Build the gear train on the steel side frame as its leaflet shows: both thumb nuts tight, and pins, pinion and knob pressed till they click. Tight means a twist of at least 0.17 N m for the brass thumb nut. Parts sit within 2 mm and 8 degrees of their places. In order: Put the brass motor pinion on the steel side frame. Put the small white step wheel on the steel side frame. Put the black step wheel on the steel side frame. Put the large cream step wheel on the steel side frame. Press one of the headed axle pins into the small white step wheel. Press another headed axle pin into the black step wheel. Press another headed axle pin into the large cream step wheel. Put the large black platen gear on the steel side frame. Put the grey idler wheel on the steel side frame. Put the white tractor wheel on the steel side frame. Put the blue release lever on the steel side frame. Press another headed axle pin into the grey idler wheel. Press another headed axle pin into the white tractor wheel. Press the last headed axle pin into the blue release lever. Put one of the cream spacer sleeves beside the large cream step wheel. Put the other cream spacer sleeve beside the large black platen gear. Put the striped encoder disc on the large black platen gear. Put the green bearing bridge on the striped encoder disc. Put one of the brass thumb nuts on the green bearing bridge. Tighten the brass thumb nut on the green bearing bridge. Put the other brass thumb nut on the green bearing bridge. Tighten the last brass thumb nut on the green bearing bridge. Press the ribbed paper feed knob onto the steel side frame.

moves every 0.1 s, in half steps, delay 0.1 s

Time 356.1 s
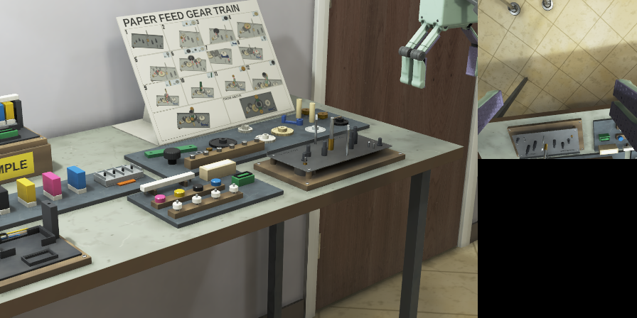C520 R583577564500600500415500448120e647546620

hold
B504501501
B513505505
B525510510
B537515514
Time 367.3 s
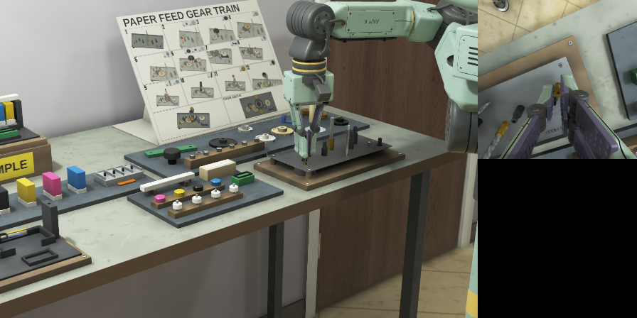C520 R534625618500600500404500471007e611574663

hold
hold
hold
R500508500e503496499
R500514500
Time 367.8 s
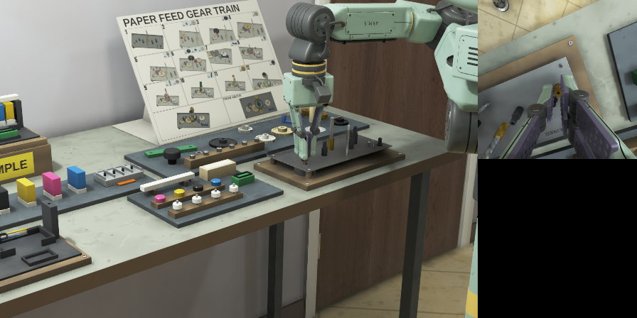C520 R534625618500600500404500471007e611575663

R500516500
R500516500
R500518500
hold
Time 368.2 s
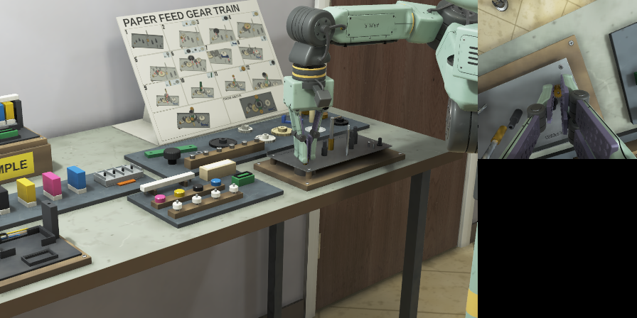C520 R534627618500600500404500471007e612574663

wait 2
R500506500
R500498500
R500496500
hold
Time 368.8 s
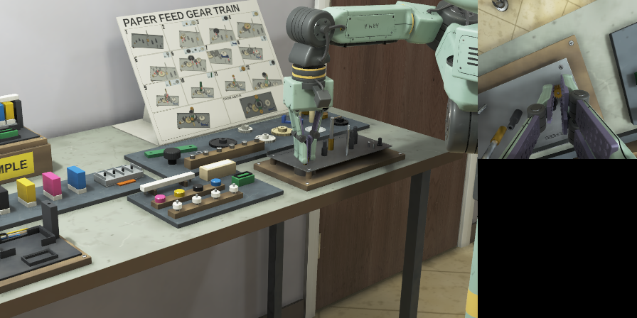C520 R534627618500600500404500471007e612575663

hold
R500496500500500500514
hold
hold
hold
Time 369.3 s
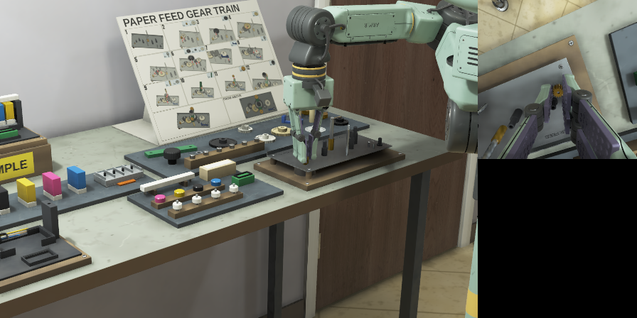C520 R534627618500600500404500471015e612574663

hold
hold
R499490502
R495474509500502500500
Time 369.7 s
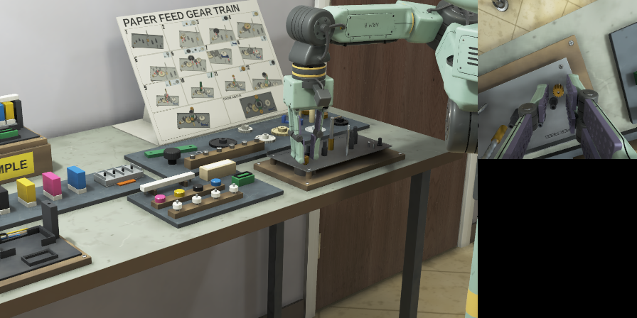C520 R534627618500600500404500471021e612574663

R487468529500506500504
R477474556500512500500
R468486578500518500500
R464500589500522500500
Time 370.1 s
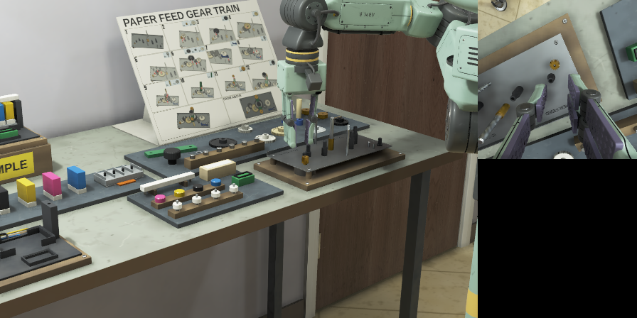C520 R530620627500600500403500478025e612573663

R461508593500522500500
R460510596502522501500
R460510594502520501500
R460510594502520501500
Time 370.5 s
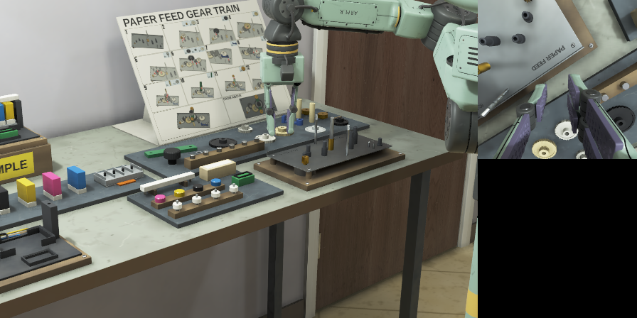C520 R522622647500600499400500494026e610574663

R460512596502522501500
R460510594502522501500
R460510596502522501500
R459510592502522501500
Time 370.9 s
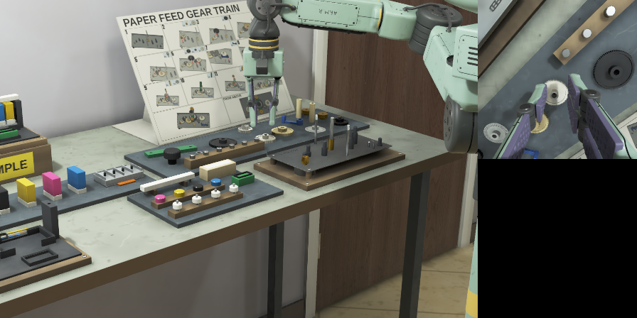C520 R513624667501600499400501510026e603576664

R463510585504520501500
R470510568504516501500
R479512548502510501500
R487514529502506501500
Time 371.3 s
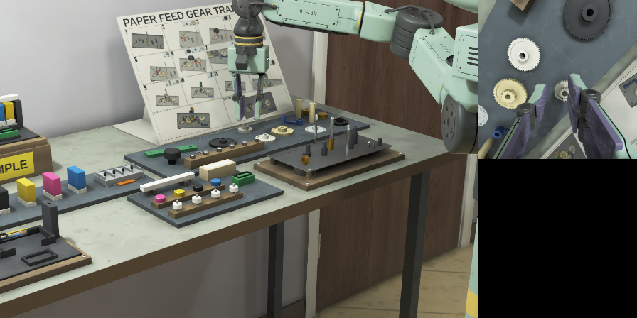C520 R506626684501600499403501523026e594578664

R493514515
hold
hold
hold
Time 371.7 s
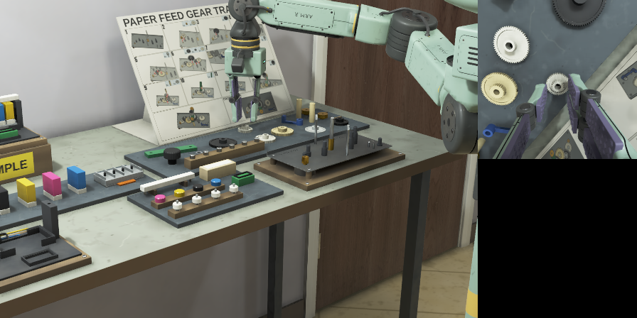C520 R505628687501600500403501525026e591579664

R500510500
R499522502
R499526502
R500520500
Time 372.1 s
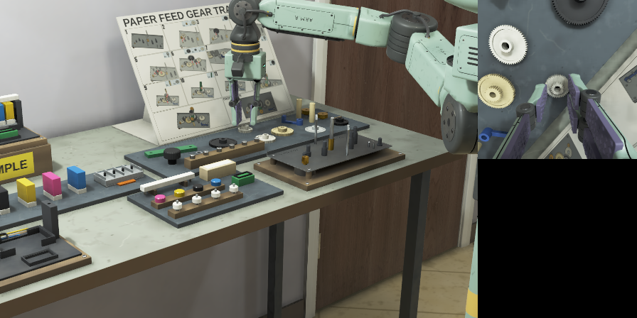C520 R505630687501600500403501525026e592580664

hold
R500504500
hold
R500500500499500502474
hold
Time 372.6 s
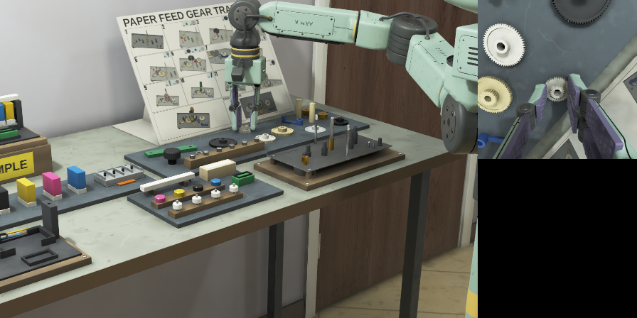C520 R505633687501600500403501525025e592581664

hold
hold
hold
hold
